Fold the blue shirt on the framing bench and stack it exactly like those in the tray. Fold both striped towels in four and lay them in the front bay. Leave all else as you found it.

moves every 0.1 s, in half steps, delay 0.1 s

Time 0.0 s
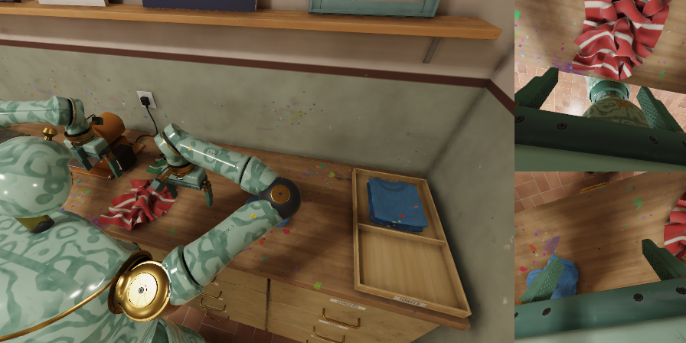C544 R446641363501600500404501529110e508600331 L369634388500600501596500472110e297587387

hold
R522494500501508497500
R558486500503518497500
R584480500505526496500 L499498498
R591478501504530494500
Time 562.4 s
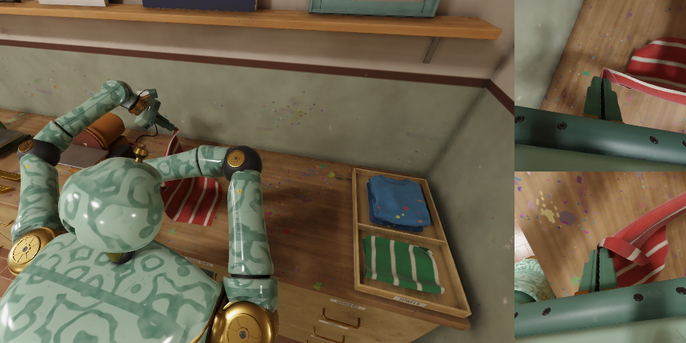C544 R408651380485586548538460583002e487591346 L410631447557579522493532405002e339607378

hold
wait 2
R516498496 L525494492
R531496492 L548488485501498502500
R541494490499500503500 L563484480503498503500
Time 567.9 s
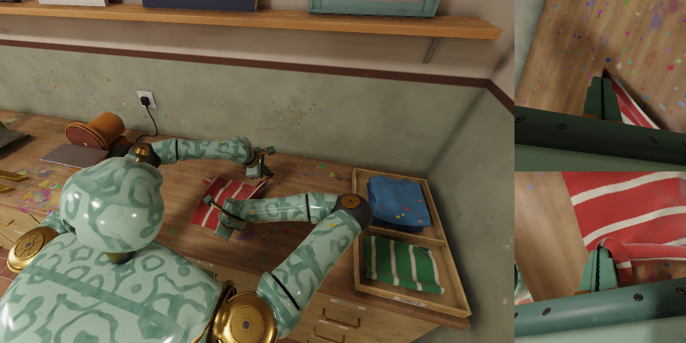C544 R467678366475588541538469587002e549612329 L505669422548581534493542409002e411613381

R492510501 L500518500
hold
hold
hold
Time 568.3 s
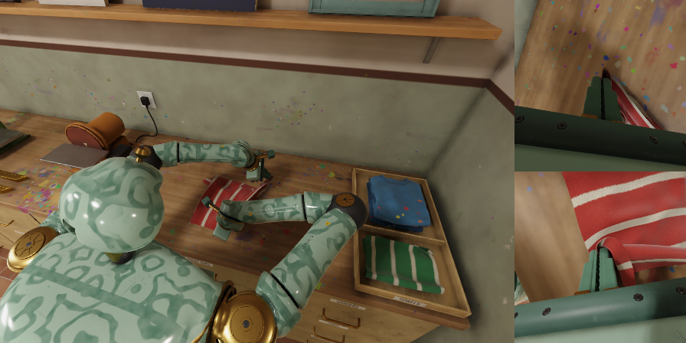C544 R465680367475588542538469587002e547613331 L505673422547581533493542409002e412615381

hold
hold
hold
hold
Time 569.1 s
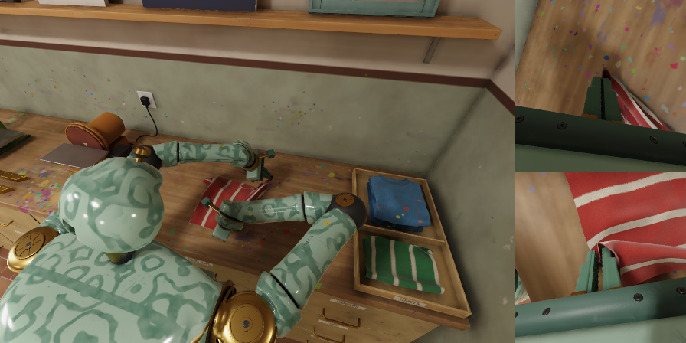C544 R465680366475588541538470588009e547614331 L505673422548581534493542409002e412615381

R496502491500500500508
R496502491
R498498490500500500508
R501482487492498497500
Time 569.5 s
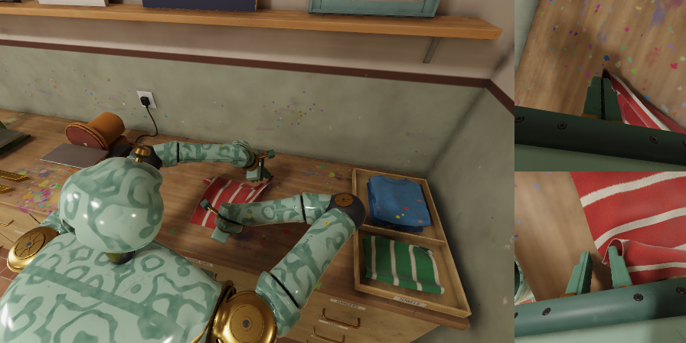C544 R464681365475588541538470588032e547614332 L505673422548581534493542409002e412615381

R506466482486496493508
R507456480481494491500
R511456480480494489505
R529458486479496491500
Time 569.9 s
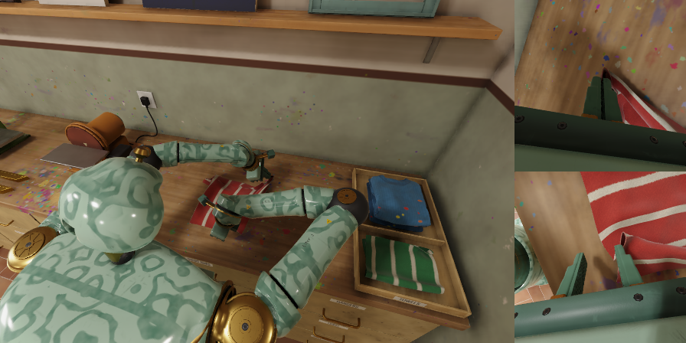C544 R466674361478593531534477591045e546608330 L505673422548581534493542409002e412615381

R548464491479496491505
R560464495479496491500
R557468496479496491500e516474465
R535478496485498495500
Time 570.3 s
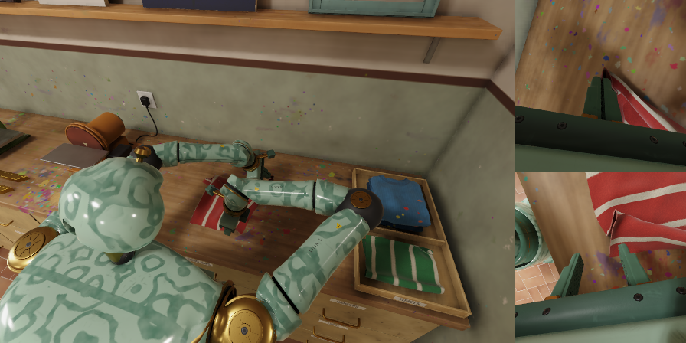C544 R475667359483597516530489595050e550602324 L506673422548581534493542409002e412615381

hold
R502498499499500498500
R500500500
R501504502500500500496
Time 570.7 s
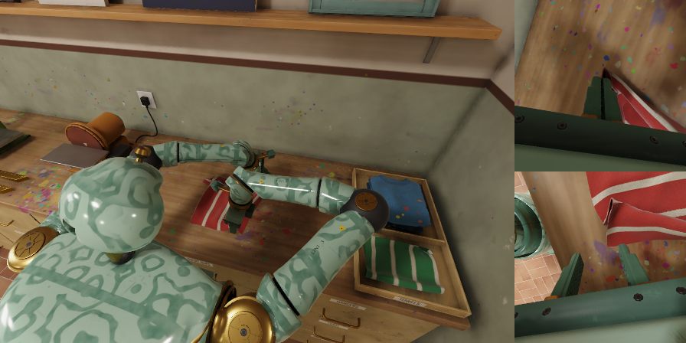C544 R478665359485598511529493596050e551600322 L505673422548581534493542409002e412615381

R501524513497506499500
R504544526497510497495
R503556533494514496500
R504554531494512496500
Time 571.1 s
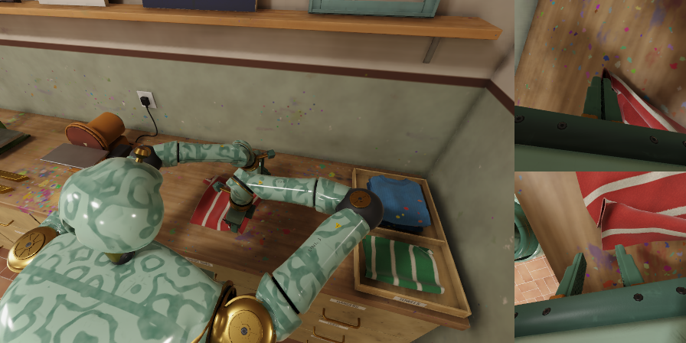C544 R479669361486599510532495595042e550602324 L505673422548581534493542409002e412615381

R501544519497508497500
R501530508
R500524500
R500522500
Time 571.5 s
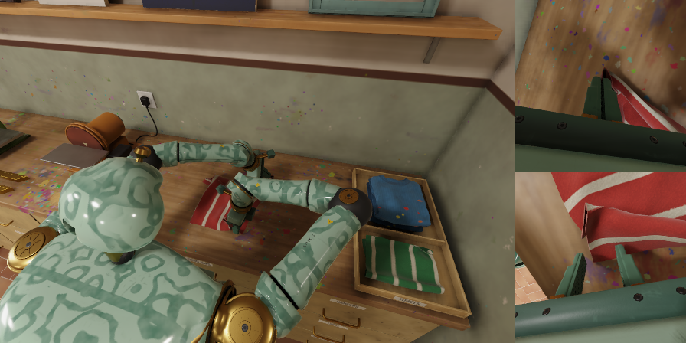C544 R480680366489599508538497592042e547607329 L505673422548581534493542409002e412615381

R500522500
R500520500
R499512498
R499504498
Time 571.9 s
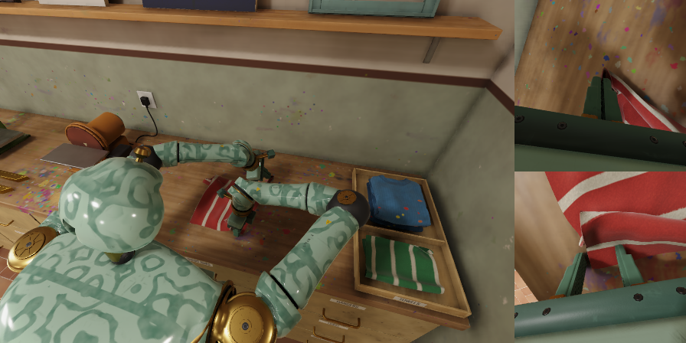C544 R480684366489599508538497593042e547610330 L505673422548581534493542409002e412615381

hold
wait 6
R501504502500500500494
R502504504500500500488
R502504506
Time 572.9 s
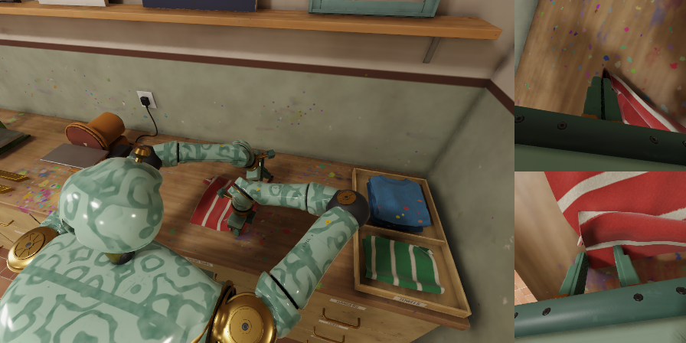C544 R480684367489599508538496593030e547610330 L505673422548581534493542409002e412615381

R502504506500500500493
R502504506
R502504504500500500494
R502504506
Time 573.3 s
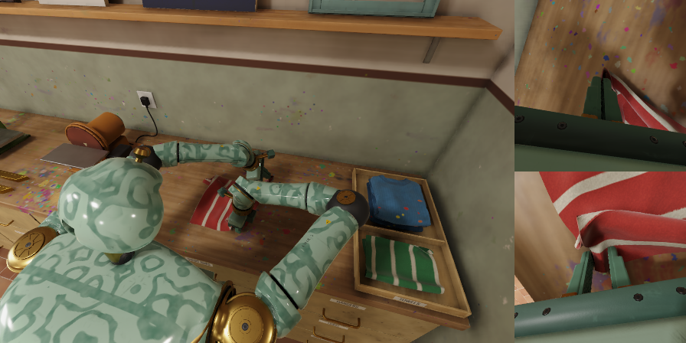C544 R480684368489599509538496593017e547610330 L505673422548581534493542409002e412615381

R502504504498500501494
R502504506
R502504504500500500497
R502504506
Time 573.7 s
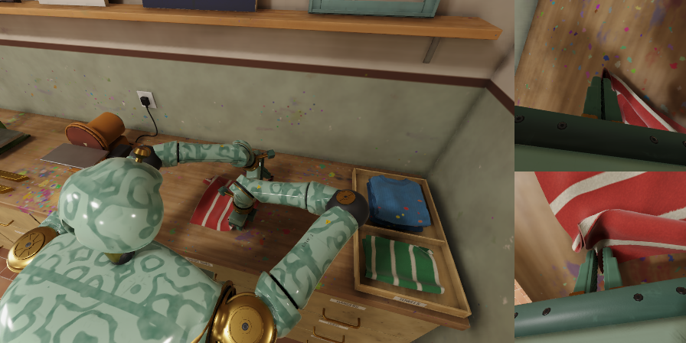C544 R480684369489599508538497593010e547610330 L505673422548581534493542409002e412615381

R503504503500500500495
R504504505
R502504506 L500500500
hold
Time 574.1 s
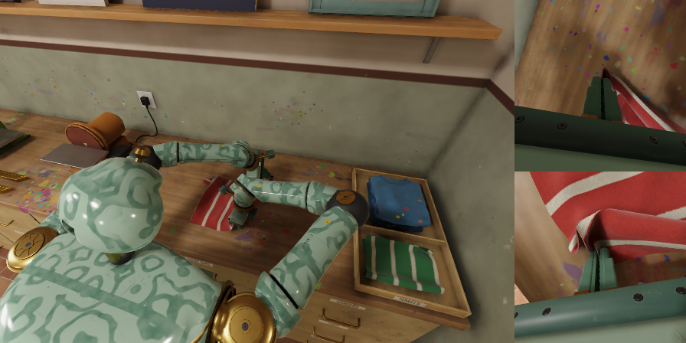C544 R481684370489599509538496593003e547610330 L505673422548581534493542409002e412615381

hold
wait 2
R496478495504498500500 L490482502
R491452493508496499500 L482464503497500499500
R485434491509494496500 L476452505
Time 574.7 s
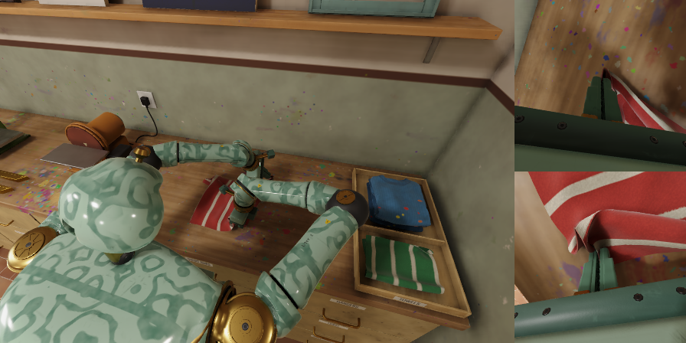C544 R481682370489599509537496593003e547609330 L505672422548581534493542409002e411615381

R483432490507494497500 L476454504
R485434491507494497500 L476456505
R487434490509494496500e494456485 L477458503497500499500
R487434488509494496500e488452486 L477456503
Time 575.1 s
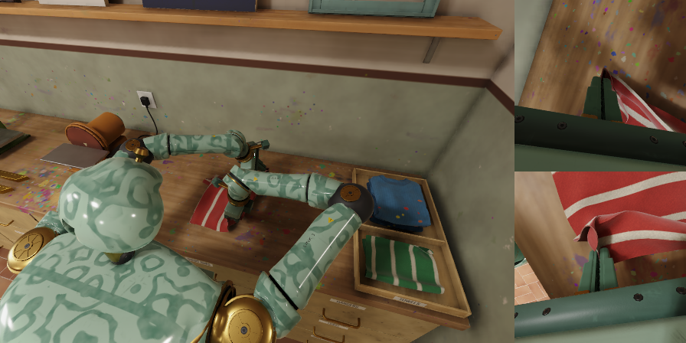C544 R478669368490598515534489594003e546601328 L500663424548581533493541409002e405610383

R483434490509494496500 L476454504
R476434495507496497500 L470446506
R467434498507498497500 L463440509501500497500e462464503
R461432501507500495500 L458436509
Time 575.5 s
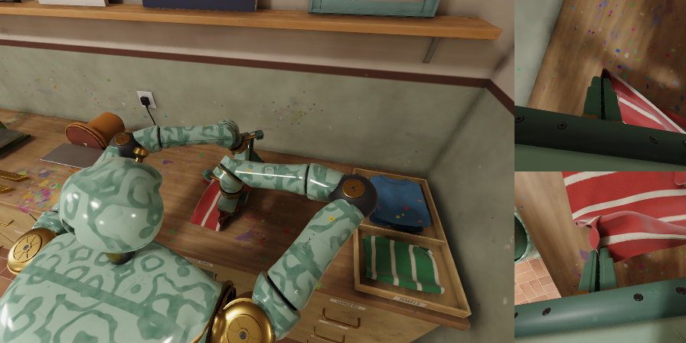C544 R475655367492597522530482594003e544592325 L495653424548581532493540408002e400605384

R461432501507502495500 L456436509501500497500
R461430501505502496500 L458432509501498497500
R461430501505500496500 L458434509501498497500
R461432501507500495500 L459434510503498497500
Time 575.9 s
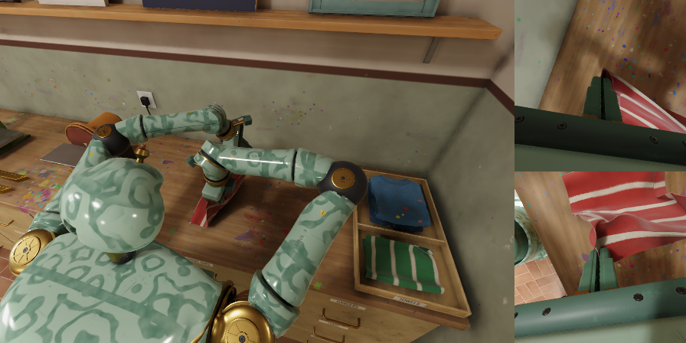C544 R467641367495596526530476592003e536583326 L486640426550580532494540409002e391598384

R461432501507500495500 L457436511
R461432501507502495500 L457434511501498497500e466470490
R461430501507502497500 L457434511500498496500
R461430501507502497500 L459434510
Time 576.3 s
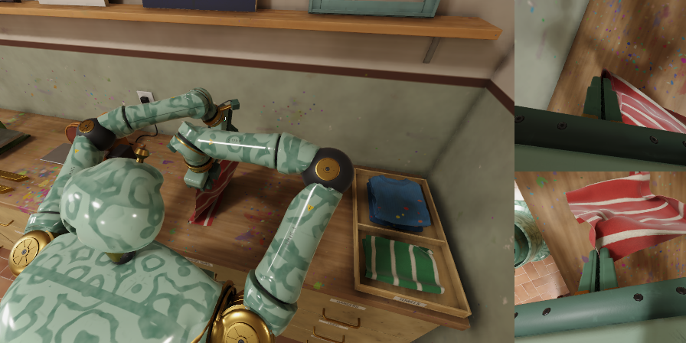C544 R459627368499595531529470591003e527575325 L478626427551579532495540409002e383593382

R461430501505500496500 L459434510503498497500
R460430502505500496500 L458432513
R458428502 L455430512503498497500
R457428505503500497500 L457428511
